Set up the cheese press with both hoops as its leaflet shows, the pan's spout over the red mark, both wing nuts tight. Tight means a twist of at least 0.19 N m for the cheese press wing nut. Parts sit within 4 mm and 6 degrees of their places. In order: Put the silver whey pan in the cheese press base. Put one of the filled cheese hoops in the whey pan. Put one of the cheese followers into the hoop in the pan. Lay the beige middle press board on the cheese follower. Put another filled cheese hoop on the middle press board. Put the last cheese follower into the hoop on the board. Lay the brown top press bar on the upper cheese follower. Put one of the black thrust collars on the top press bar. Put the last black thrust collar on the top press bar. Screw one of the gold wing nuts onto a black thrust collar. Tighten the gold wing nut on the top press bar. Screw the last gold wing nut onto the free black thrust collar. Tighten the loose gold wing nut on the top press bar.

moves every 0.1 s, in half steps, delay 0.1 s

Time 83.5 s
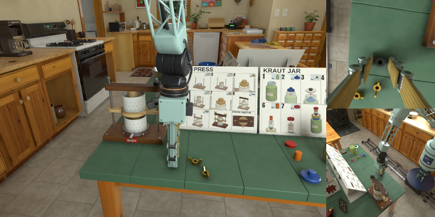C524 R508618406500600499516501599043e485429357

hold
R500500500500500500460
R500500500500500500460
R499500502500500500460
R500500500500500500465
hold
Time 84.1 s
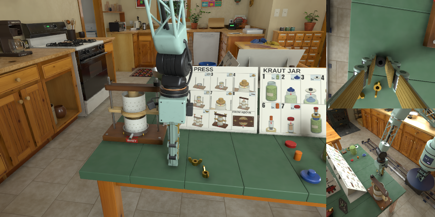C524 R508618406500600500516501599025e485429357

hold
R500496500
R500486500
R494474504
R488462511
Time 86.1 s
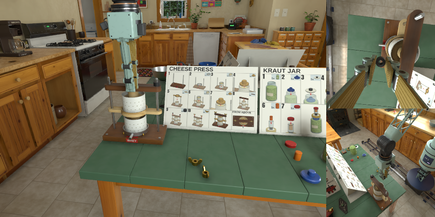C524 R469557438501600500518500598024e450403345

R428460566501498503500
R425476569
R428496568501496503500
R440510555
R462512536
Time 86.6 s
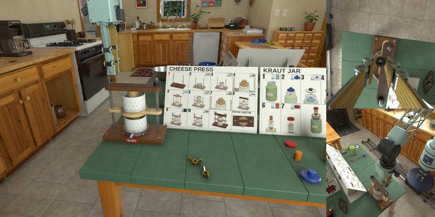C524 R449548455500600499516501599024e439408352

R481510517504500501500
R494506506
hold
hold
R500502500
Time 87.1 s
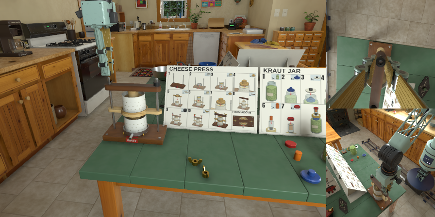C524 R444550460500600500516500599024e436411355

R500506500
R500510500
R500512500
R500516500
R500520500
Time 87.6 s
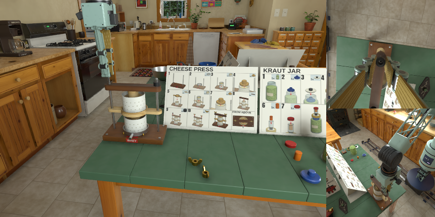C524 R444552460500600500516500599024e436412356

R500528500
R500530500
R500524500
R500512500
R500504500
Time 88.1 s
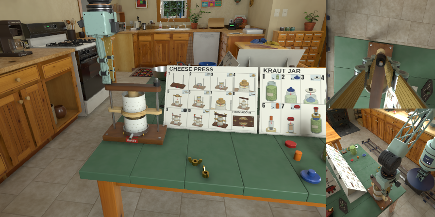C524 R444559460500600499516501599024e437415358

hold
R500500500
hold
R500500500500500500517
hold
hold
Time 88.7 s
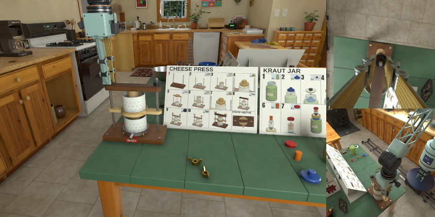C524 R444559460500600500516500599028e437415358

hold
R500498500
R500490500
R503476499
R518454496
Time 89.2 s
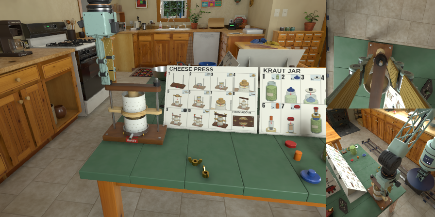C524 R444558460500600500516500599042e437414358

R538440488
R560448472
R577464461500502500500
R584490449
R582510442497502501500
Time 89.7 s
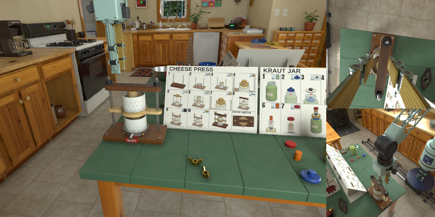C524 R459546453500600501516499599042e443407350

R577530438
R572538438498502499500
R569544437499504497500
R567550441
R568558445
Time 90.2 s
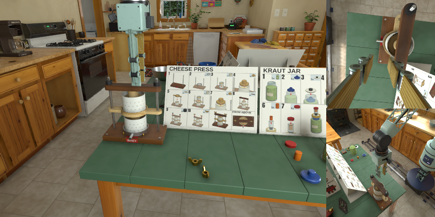C524 R479555436499600501519499598042e455402343

R565560448499502497500
R564564450499504497500
R563566454
R565568455498502499500
R563568454499504497500
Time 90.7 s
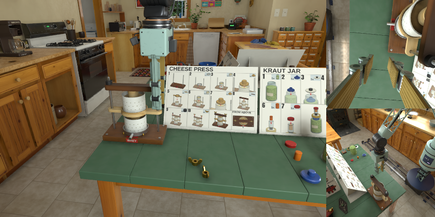C524 R497573423499600500521500598042e467405343

R564568457
R562566456499502497500
R564568457499504497500
R562568456
R559568457501502498500
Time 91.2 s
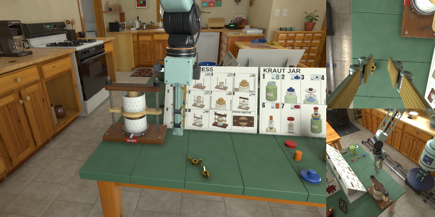C524 R515592411499600500524501597042e481414345

R558564461501502498500
R545548469
R528530480501502498500
R514514490
hold
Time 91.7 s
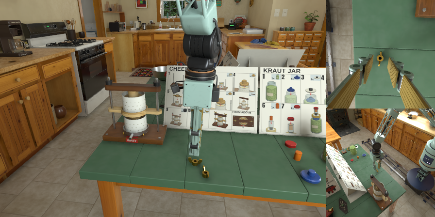C524 R527605403498600500525500597042e494422347

hold
R498498499499500497500
hold
hold
R500512500
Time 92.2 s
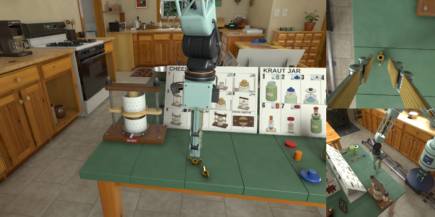C524 R527605403500600500525500597042e494422347

R500524500
R500534500
R500536500
R500538500
R500534500
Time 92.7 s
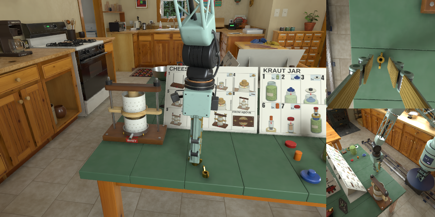C524 R527613403500600499525501597042e495427350

R500526500
R500520500
R500510500
hold
hold
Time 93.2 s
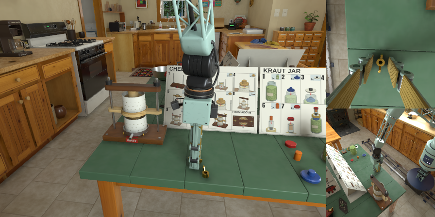C524 R527618403500600500525500597042e497431352

R500500500500500500460
R500500500500500500460
R500500500500500500460
R500500500500500500461
R500500500
hold
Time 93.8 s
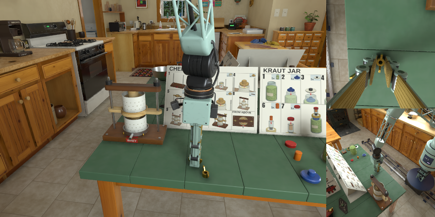C524 R527618403500600500525500597021e497431352

R500498500
R500490500
R500480500
R496464505
R491450514
R484432526
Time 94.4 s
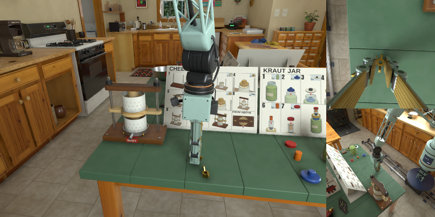C524 R527614404500600500525500597021e495428351

R481418536500502500500
R478410539
R477410543499502502500
R477412543499504502500
R477414543
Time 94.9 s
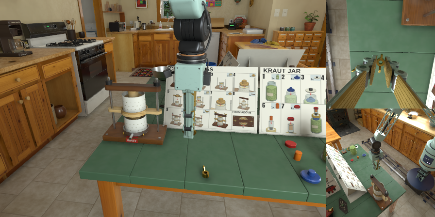C524 R521592413501600500527499596021e486416346

R476414545499502502500
R475416548
R472418550499502502500
R469420553
R466424556
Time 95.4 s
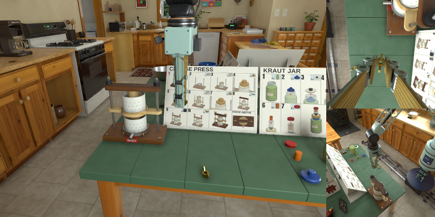C524 R514568425500600500529500596021e476408342

R461430558
R454440565
R450456571
R445478572
R447498566502498501500
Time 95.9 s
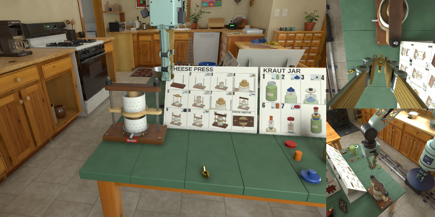C524 R502550441500600499529501596021e467408345

R460510548
R478510526
R492506510
hold
hold
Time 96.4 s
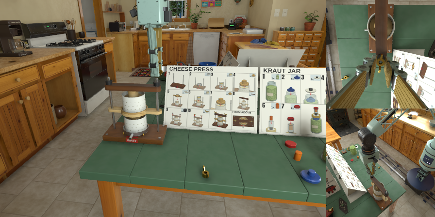C524 R493550452500600500528500596021e463412351

hold
R500502500
R502506501
R502512501
R500514500
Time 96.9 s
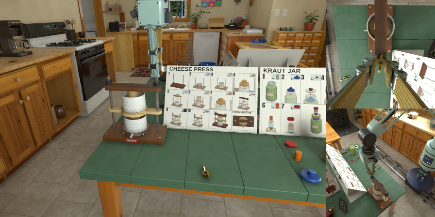C524 R493551452500600500528500596021e463413351

R500514500
R500512500500504500500
R500508500500528500500
R500504500500556500500
R500504500500568500500
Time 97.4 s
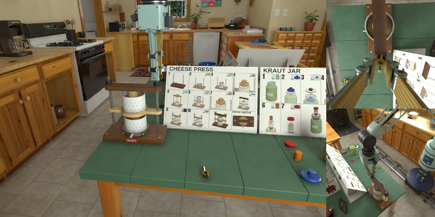C524 R493554452500600500537500593021e463414353

R500504500500570500500
R501504498500570500500
R501504498500564500500
R501504498500540500500
hold
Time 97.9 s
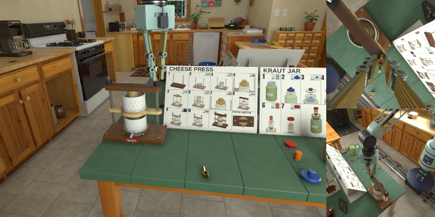C524 R493554452500600500586500552021e463414352

hold
hold
R500504500498500499516
hold
hold
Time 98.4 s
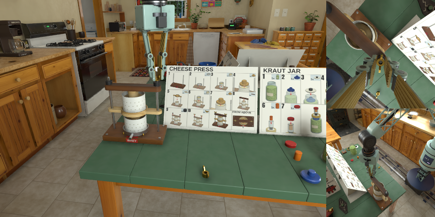C524 R493554452500600500589500546021e463414353

hold
R500500500
hold
R500492500
R500480500
